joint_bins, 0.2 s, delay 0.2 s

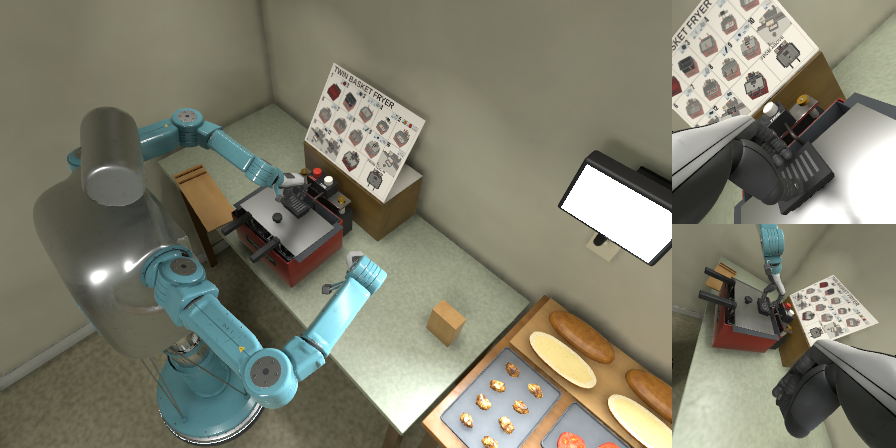R joints 66 91 -56 103 115 -66 -41, 402 -419 1132, 0 0 -100, 64 77 0, 0, tips 21 44 81, 17 48 124, 6 44 75. L joints 85 11 -96 91 44 -80 88, 521 -5 1012, 0 1 -100, -100 -4 0, 30, tips 15 -25 124, 21 -69 125, 4 -69 125. Torso joints 395. Base. Camera -28 -849 2139, 41 47 -78, 75 -66 -1

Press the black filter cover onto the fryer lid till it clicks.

128 127 128 127 127 127 128 0 128 128 128 128 128 128 128 128 128 126 127 126 124 126 131 128 80 128 128 128 128 128 128 128 128 128 128 128 128 128
